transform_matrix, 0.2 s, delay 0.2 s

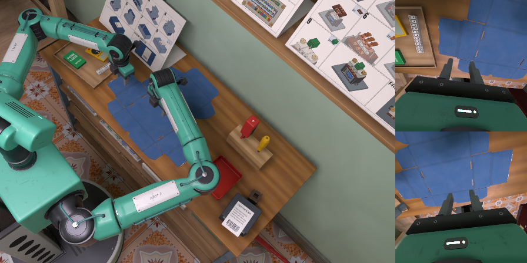R 563 -20 155, -1 0 -100, 0 -100 0, 41. L 541 202 123, 0 -1 -100, 0 -100 1, 41. Base. Camera 79 -548 1446, 37 25 -89, 75 -65 13
right matrix: 1.000 0.000 -0.009 0.563 0.000 -1.000 -0.003 -0.020 -0.009 0.003 -1.000 0.155; gripper: 0.041
left matrix: 1.000 0.002 -0.002 0.541 0.002 -1.000 -0.005 0.202 -0.002 0.005 -1.000 0.123; gripper: 0.041
base: 0.000 0.000 0.000

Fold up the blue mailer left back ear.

right matrix: 1.000 0.006 -0.003 0.634 0.006 -1.000 0.003 -0.053 -0.003 -0.003 -1.000 0.104; gripper: 0.000
left matrix: 1.000 0.002 0.001 0.631 0.002 -1.000 0.000 0.220 0.001 0.000 -1.000 0.100; gripper: 0.000
